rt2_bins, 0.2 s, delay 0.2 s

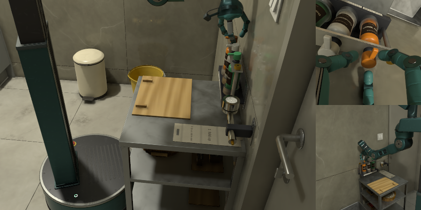R 642 -229 255, 30 -2 -95, 51 85 15, 42, tips 0 -29 152, 25 15 152, -26 15 152. Base. Camera 53 -1251 773, 21 77 -60, 97 -26 1

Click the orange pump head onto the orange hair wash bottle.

0 104 129 137 108 111 134 182 128 128 128 128 128 128 128 128 128 128 128 128
